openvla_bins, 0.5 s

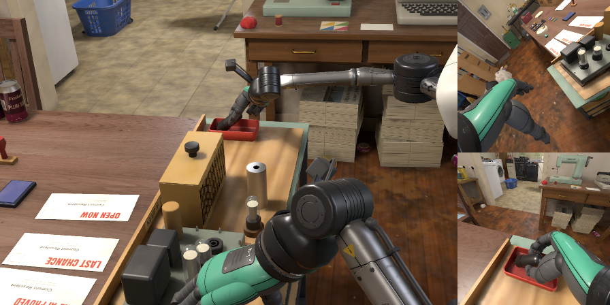R 13 -95 1498, -49 68 55, 23 -51 83, 23, tips 15 28 124, 24 65 125, 7 66 125, -10 43 56, -22 42 51. L 10 202 641, 6 86 51, 97 7 -23, 96, tips 15 12 123, 21 -106 124, 4 -106 125, -13 -107 122, -28 -104 102. Base. Camera 749, -6 -86 -51

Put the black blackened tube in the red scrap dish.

130 131 129 128 128 128 83 128 121 128 128 132 128 128 134 128 128 128 128 128 128 128 128 128 128 128 128 128 255 128 128 128 128 128 128 128 128 128 128 128 128 128 128 128 128 128 128
